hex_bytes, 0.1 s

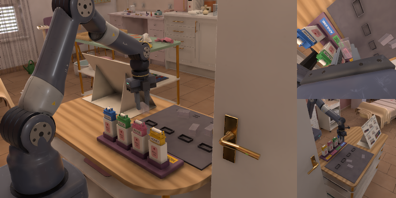R -48 486 1123, 1 100 1, 88 -1 47, 29. Base. Camera 647, -2 38 93, 100 5 0

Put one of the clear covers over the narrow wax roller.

7CA6FB78280D80A73BFE1800800800
